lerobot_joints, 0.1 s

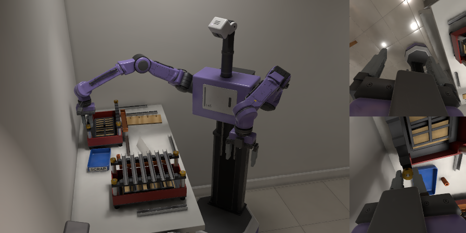R joints 133 32 -22 58 19 -81 129, 517 -604 1036, 0 1 -100, -61 79 1, 25. L joints 141 18 17 64 5 -97 36, 601 302 1162, 0 0 -100, 0 -100 0, 94. Torso joints 782. Base. Camera 1759 678 1975, -76 -45 -46, -50 86 -1
{"right_j1.pos": 133.4, "right_j2.pos": 32.4, "right_j3.pos": -22.2, "right_j4.pos": 57.6, "right_j5.pos": 19.2, "right_j6.pos": -80.9, "right_j7.pos": 128.8, "right_grip.pos": 27, "left_j1.pos": 141.0, "left_j2.pos": 17.9, "left_j3.pos": 16.8, "left_j4.pos": 64.0, "left_j5.pos": 5.0, "left_j6.pos": -97.2, "left_j7.pos": 36.1, "left_grip.pos": 100, "t1.pos": 782.2, "forward.pos": 0.0, "left.pos": 0.0, "turn_left.pos": 0.0}

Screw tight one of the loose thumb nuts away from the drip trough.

{"right_j1.pos": 132.7, "right_j2.pos": 31.4, "right_j3.pos": -24.0, "right_j4.pos": 57.4, "right_j5.pos": 21.9, "right_j6.pos": -80.8, "right_j7.pos": 137.9, "right_grip.pos": 0, "left_j1.pos": 140.9, "left_j2.pos": 17.9, "left_j3.pos": 16.8, "left_j4.pos": 64.0, "left_j5.pos": 5.0, "left_j6.pos": -97.3, "left_j7.pos": 36.2, "left_grip.pos": 100, "t1.pos": 782.3, "forward.pos": -0.1, "left.pos": 0.0, "turn_left.pos": 0.0}
